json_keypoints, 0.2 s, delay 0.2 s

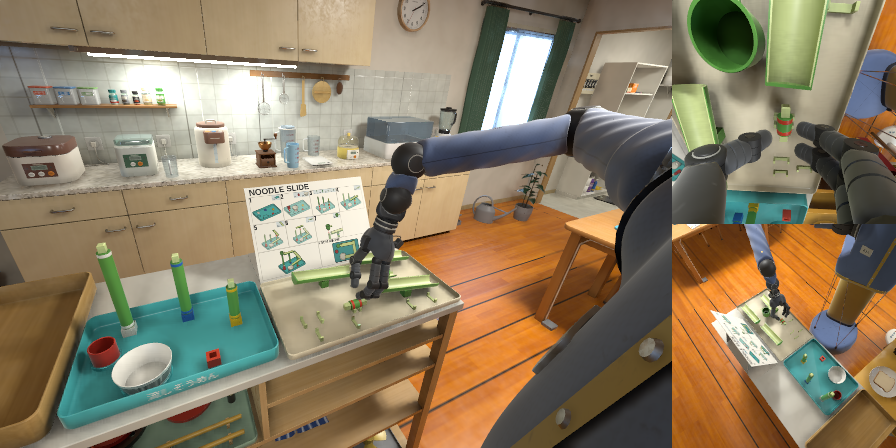R 568 -362 76, 11 27 -96, -93 36 0, 30, tips 0 -27 176, 15 25 178, -15 25 178. Base. Camera 173 191 595, 60 -67 -44, -73 -69 5
{"arm": {"points": [554.8, -394.3, 190.8, 590.9, -370.5, 76.1, 544.7, -352.7, 75.9], "thumb": [0.0, -26.9, 176.4], "index": [15.2, 25.2, 178.1], "middle": [-15.2, 25.3, 177.8]}, "base": [0.0, 0.0, 0.000]}

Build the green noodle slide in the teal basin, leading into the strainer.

{"arm": {"points": [554.3, -394.1, 186.4, 590.5, -370.9, 71.7, 544.7, -353.4, 71.3], "thumb": [0.0, -26.3, 176.3], "index": [15.2, 25.8, 178.1], "middle": [-15.2, 25.5, 177.5]}}
